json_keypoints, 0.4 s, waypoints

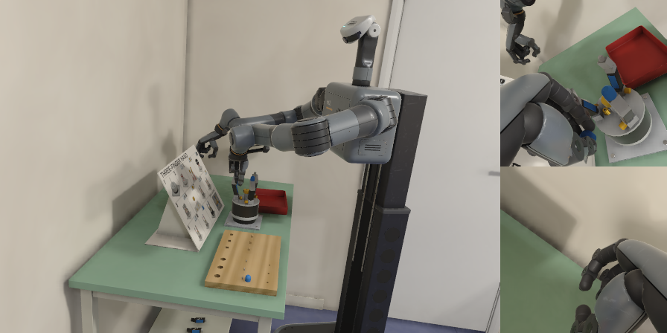R 527 -479 169, -1 0 -100, 94 -33 -1, 7, tips 17 30 107, 25 63 109, 6 44 75, -13 40 67. L 434 -70 201, -4 -2 -100, 4 100 -2, 6, tips 16 -36 123, 25 -58 125, 6 -58 124, -14 -43 56. Base. Camera 692 1313 679, -20 -94 -29, -98 18 8
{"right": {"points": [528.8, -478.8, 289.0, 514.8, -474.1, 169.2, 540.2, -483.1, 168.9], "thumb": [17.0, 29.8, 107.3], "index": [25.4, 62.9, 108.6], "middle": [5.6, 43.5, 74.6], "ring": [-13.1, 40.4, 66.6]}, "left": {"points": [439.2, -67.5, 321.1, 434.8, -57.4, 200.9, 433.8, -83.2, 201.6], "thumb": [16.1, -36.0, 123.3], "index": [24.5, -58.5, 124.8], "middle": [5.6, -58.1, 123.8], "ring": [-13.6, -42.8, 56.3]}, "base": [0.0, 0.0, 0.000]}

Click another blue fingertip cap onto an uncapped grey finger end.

{"right": {"points": [528.7, -478.8, 289.1, 514.7, -474.1, 169.3, 540.1, -483.0, 169.0], "thumb": [16.9, 29.9, 107.3], "index": [25.3, 63.0, 108.5], "middle": [5.6, 43.5, 74.7], "ring": [-13.1, 40.4, 66.7]}, "left": {"points": [441.9, -145.3, 354.0, 437.9, -139.0, 233.8, 432.6, -158.3, 234.7], "thumb": [18.3, -49.6, 119.1], "index": [23.5, -49.4, 121.7], "middle": [5.6, -53.6, 121.7], "ring": [-13.4, -42.5, 56.6]}}
